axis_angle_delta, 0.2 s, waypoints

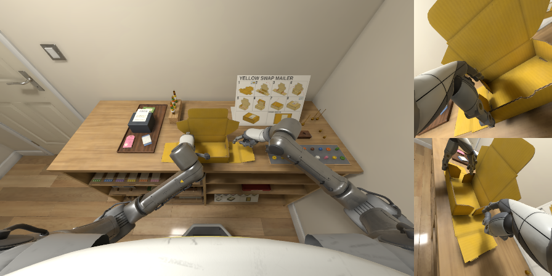R 519 -203 82, -1 0 -100, 69 73 0, 0, tips 27 85 102, 31 119 131, 6 44 71, -11 41 63. L 521 80 67, 18 2 -98, -98 -10 -19, 101, tips 9 8 133, 25 -108 136, 7 -111 133, -11 -103 131. Base. Head 0 52. Camera 126 -2 667, 62 0 -79, 0 -100 0

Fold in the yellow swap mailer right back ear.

right position: 0.0 0.6 -2.4; rotation: -0.09 0.01 -1.00 5.0; thumb: 0.0 0.0 0.0; index: 0.0 0.0 0.0; middle: 0.0 0.0 -0.1; ring: 0.0 0.0 0.0
left position: 0.0 0.1 -0.9; rotation: -0.10 0.99 0.01 2.2; gripper: 9.7; thumb: 0.0 -0.2 0.0; index: 0.0 0.0 0.0; middle: 0.0 0.5 0.2; ring: 0.0 -0.1 0.0
base: 0.0 0.0 0.0
